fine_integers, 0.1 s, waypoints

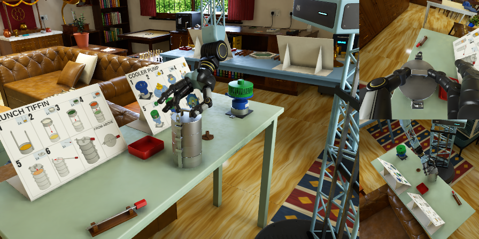R 540 -19 212, 39 70 -60, 90 -42 10, 39, tips 0 -32 175, 30 95 176, 0 30 177, -30 94 176. Base. Camera 503 989 627, 6 -91 -41, -100 -5 -4
54025,-1911,21185,-20669,-13911,-11142,3861,0,-3214,17546,3034,9514,17554,0,2977,17737,-3034,9438,17626,0,0,0

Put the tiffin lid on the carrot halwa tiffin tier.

53356,-2812,22689,-20586,-13940,-11029,5669,0,-4165,17547,3034,11523,16457,0,3894,17738,-3034,11448,16479,1,0,3
